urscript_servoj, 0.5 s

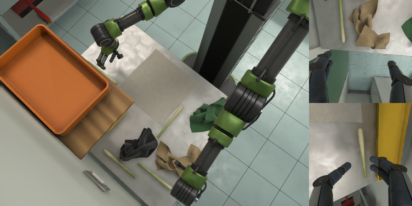R joints 21 -1 83 -6 -98 -21, 454 -354 898, 40 0 -91, 91 0 40, 44, tips 0 -31 145, 12 30 147, -12 30 147. L joints 7 44 31 -5 -114 -8, 614 297 988, 0 0 -100, -100 0 0, 126, tips 0 75 145, 12 -74 147, -12 -74 147. Torso joints 845. Base. Camera 729 210 2141, -21 -19 -96, -66 75 0
servoj([0.3699, -0.0093, 1.4568, -0.1020, -1.7067, -0.3740]) # right
rq_move(167) # right
set_thumb([0.000, -0.031, 0.145]) # right
set_index([0.012, 0.030, 0.147]) # right
set_middle([-0.012, 0.030, 0.147]) # right
servoj([0.1258, 0.7629, 0.5335, -0.0880, -1.9890, -0.1325]) # left
rq_move(0) # left
set_thumb([0.000, 0.075, 0.145]) # left
set_index([0.012, -0.074, 0.147]) # left
set_middle([-0.012, -0.074, 0.147]) # left
set_torso([0.845])
set_base([0.000, 0.000, 0.0000])

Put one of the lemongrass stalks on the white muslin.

servoj([0.3145, 0.1840, 1.1427, -0.1447, -1.7287, -0.3313]) # right
rq_move(193) # right
set_thumb([0.000, -0.024, 0.145]) # right
set_index([0.012, 0.023, 0.147]) # right
set_middle([-0.012, 0.023, 0.147]) # right
servoj([0.1257, 0.7686, 0.5211, -0.0878, -1.9830, -0.1316]) # left
